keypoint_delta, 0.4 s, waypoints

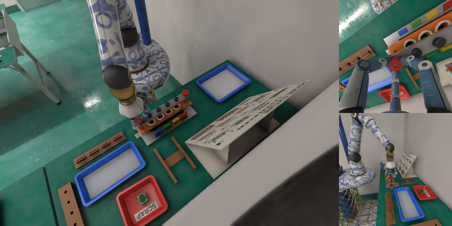R -162 560 318, 0 100 0, 91 0 -42, 24, tips 0 -20 146, 17 10 146, -18 10 146. Base. Camera 678, -5 85 53, 100 5 0

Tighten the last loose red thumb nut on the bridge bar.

R500499500533500511467500491t500516492i479488487m521487487
